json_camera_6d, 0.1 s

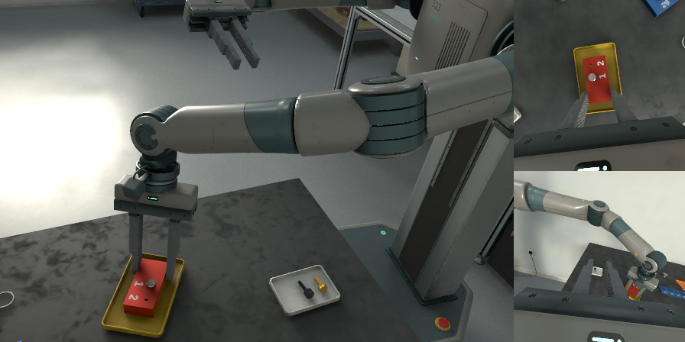R -23 -211 881, 41 77 -48, -87 17 -46, 28. L -184 173 823, -12 91 39, -99 -15 3, 50. Camera 1485, 10 -78 -62
{"right": {"position": [-0.023, -0.211, 0.881], "rotation": [0.272, -0.608, -0.746, -0.871, 0.174, -0.459], "gripper": 0.028}, "left": {"position": [-0.184, 0.173, 0.823], "rotation": [-0.089, 0.380, -0.920, -0.988, -0.149, 0.034], "gripper": 0.050}}

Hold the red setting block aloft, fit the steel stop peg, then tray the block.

{"right": {"position": [-0.024, -0.211, 0.881], "rotation": [0.272, -0.608, -0.746, -0.871, 0.174, -0.460], "gripper": 0.028}, "left": {"position": [-0.184, 0.173, 0.823], "rotation": [-0.095, 0.379, -0.921, -0.988, -0.152, 0.039], "gripper": 0.039}}
